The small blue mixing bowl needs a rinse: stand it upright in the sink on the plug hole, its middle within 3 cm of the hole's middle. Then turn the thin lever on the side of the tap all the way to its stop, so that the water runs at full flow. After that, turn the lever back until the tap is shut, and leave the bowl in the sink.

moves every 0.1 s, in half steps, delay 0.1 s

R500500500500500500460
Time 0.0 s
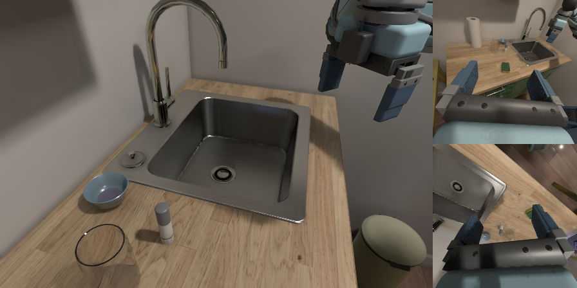C537 R553544337500600500544500410094e584536425 L572525211430516570571503570094e652603160

R494502500499508502460
R481506503498522506460e507488504
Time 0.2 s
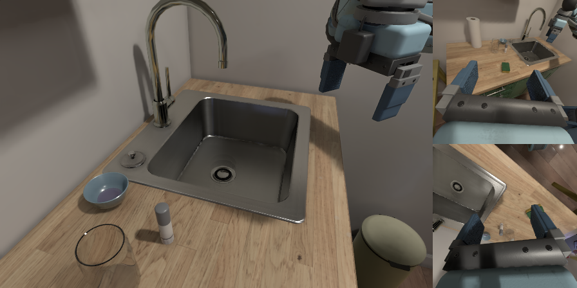C537 R553544337500600500543500410079e584536425 L572525211430516570571503570094e652603160

R467510506499538510474e507488506
R457514507497552512500e505496503
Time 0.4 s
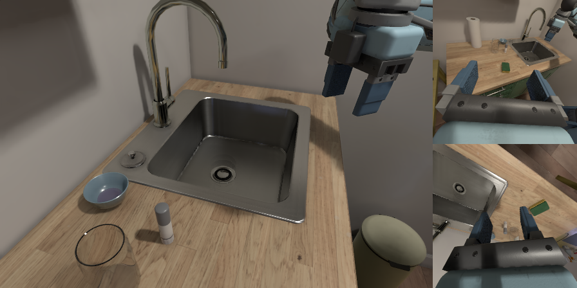C537 R550545338497600500533501405054e584535425 L572525211430516570571503570094e652603160

R449516507494560515500e502506499
R446518509494564517500e504508501
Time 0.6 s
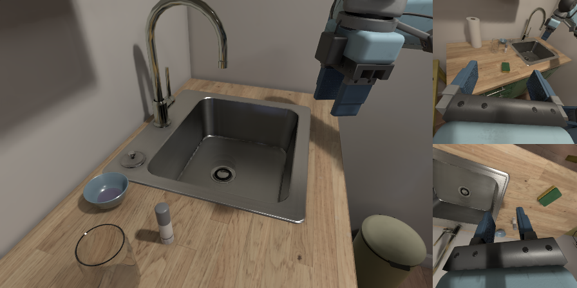C537 R545547338492600499511500401042e585534426 L572525211430516570571503570094e652603160

R446518511490564516500
R444518510488562515500
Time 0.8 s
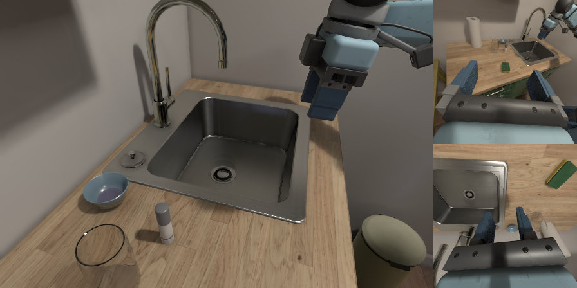C537 R538549339485599499486497401042e585535426 L572525211430516570571503570094e652603160

R444520510488562515500
R442518510486562515500
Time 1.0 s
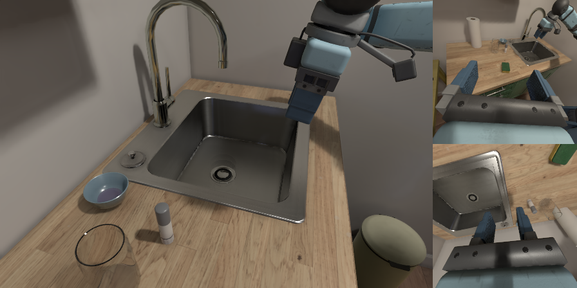C537 R532551340480598498463491408042e586536426 L572525211430516570571503570094e652603160

R442518510483562516500
R441520512481560516500
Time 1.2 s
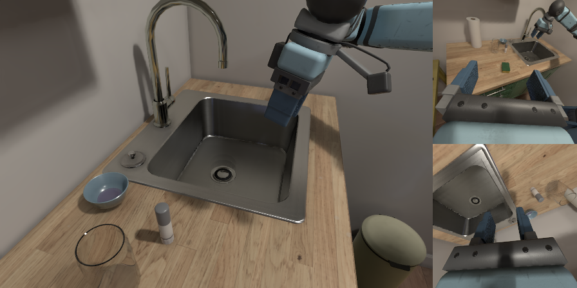C537 R525553341474597498443483420042e586536426 L572525211430516570571503570094e652603160

R441520514479560515500
R439520513478560515500e498496499
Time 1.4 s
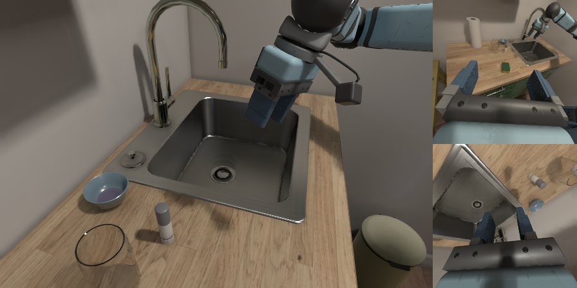C537 R519556343468595498427474437042e585537425 L572525211430516570571503570094e652603160

R437520513475558516500e498496499
R437520513475558516500e493500496
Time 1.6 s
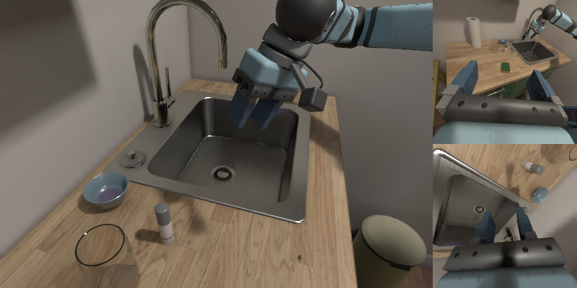C537 R512558344462593498416465458042e585537425 L572525211430516570571503570094e652603160

R437520513473558516500e491504496
R437520513471556515500e491504496
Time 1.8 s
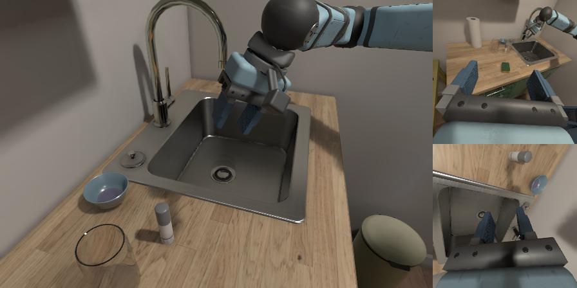C537 R505560345456590498412457482042e584536425 L572525211430516570571503570094e652603160

R434522514467556514500
R434522514465554516500
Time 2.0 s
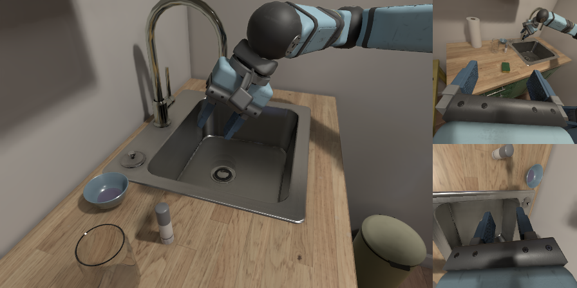C537 R495563347450586497414451513042e583537424 L572525211430516570571503570094e652603159

R434522514465554516500
R432522515465552516500
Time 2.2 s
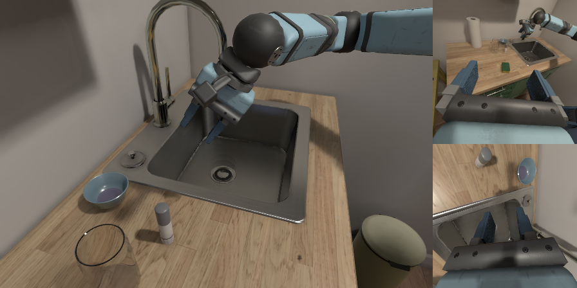C537 R490565348446584497420449531042e582539423 L572525211430516570571503570094e652603159

R430524515463550515500
R430524515459550514500e490592458
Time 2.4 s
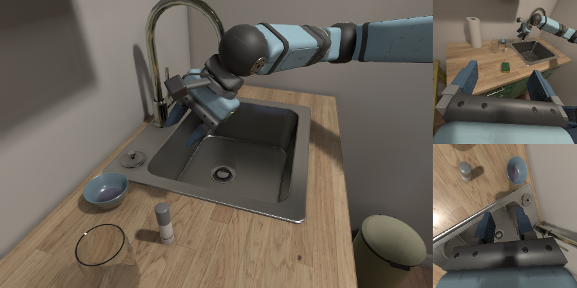C537 R482568350441580497431451553042e581545421 L572525211430516570571503570094e652603159

R430524517459550516500
R428524516459548516500
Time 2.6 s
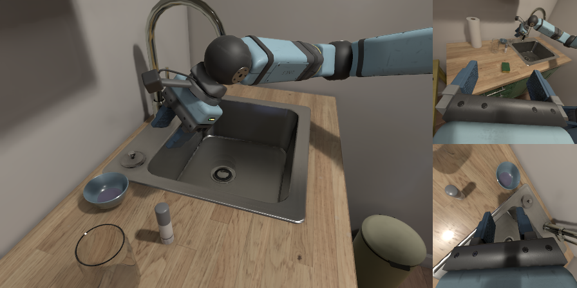C537 R474570352436577496446459573042e580555417 L572525211430516570571503570094e652603159

R428524516457546516500
R428526516453546515500
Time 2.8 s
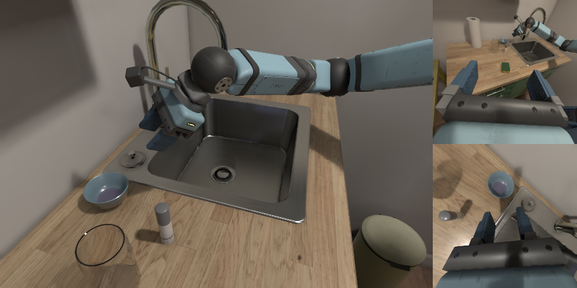C537 R466573354431572496462469587042e578564411 L572525211430516570571503570094e652603160

R427526518453544515500
R425524520453542515500
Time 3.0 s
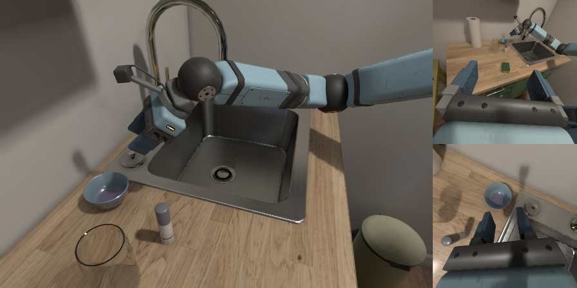C537 R458576355427568496480485597042e577572404 L572525211430516570571503570094e652603160

R429524519453540515500
R436522514457534514500
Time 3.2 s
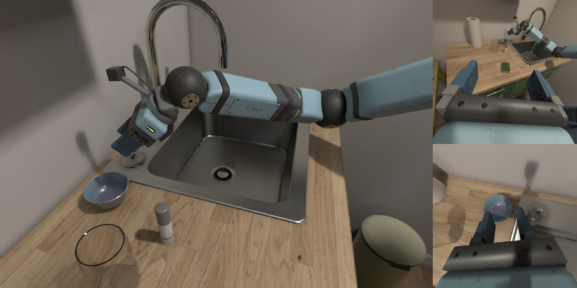C537 R449579358423564495496503600042e574579396 L572525211430516570571503570094e652603160

R452516510468524510500
R473508508482514506500
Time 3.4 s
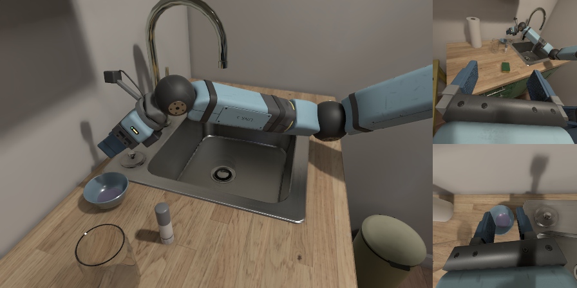C537 R443582359420560495507518598042e572584389 L572525211430516570571503570094e652603160

R489502503491506502500
R496500501498502501500
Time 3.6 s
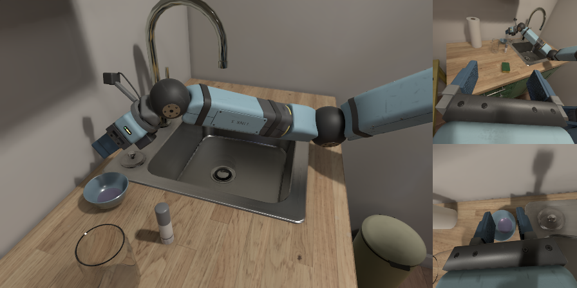C537 R441582360419558495511523597042e571586385 L572525211430516570571503570094e652603160

hold
hold
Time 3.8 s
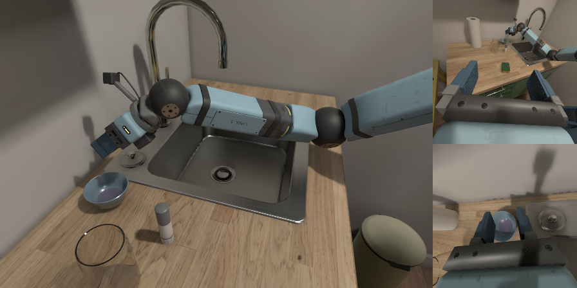C537 R440582360419558495512524596042e570586384 L572525211430516570571503570094e652603160

hold
R494516498
R488534497
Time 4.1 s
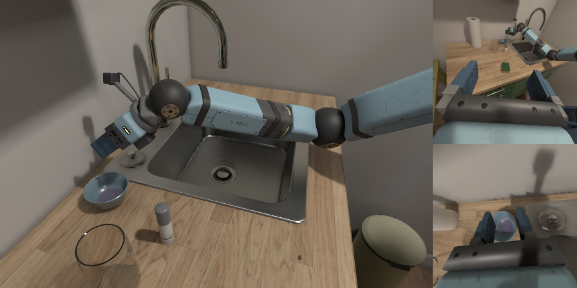C537 R440582360419558495512524596042e570586384 L572525211430516570571503570094e652603160

R486554496
R486566498
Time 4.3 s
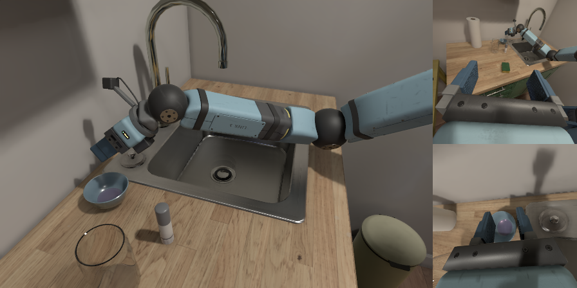C537 R439586359419558495511524596042e570587383 L572525211430516570571503570094e652603160

R490562499
R496552499
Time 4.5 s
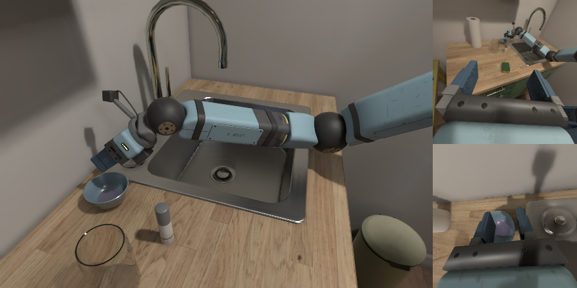C537 R437593359419558495511524596042e571588381 L572525211430516570571503570094e652603160

R501540498
R500528500
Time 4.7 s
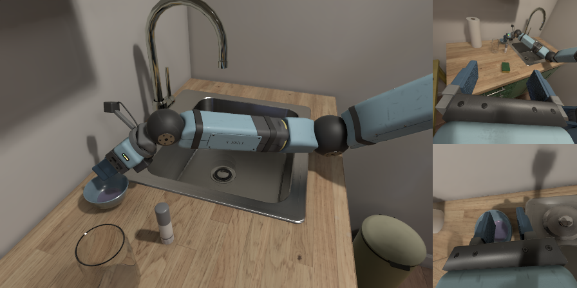C537 R437599359419558495511524596042e571590380 L572525211430516570571503570094e652603160

R500516500
hold
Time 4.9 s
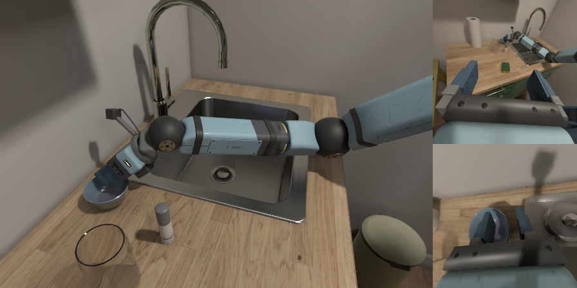C537 R437603359419558495511524596042e572591379 L572525211430516570571503570094e652603160

hold
hold
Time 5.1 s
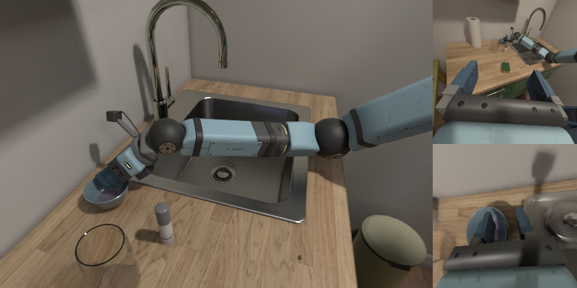C537 R437603359419558495511524596042e572591379 L572525211430516570571503570094e652603160

R500498500500502500460
R500500500500502500460
R500500500498500499460
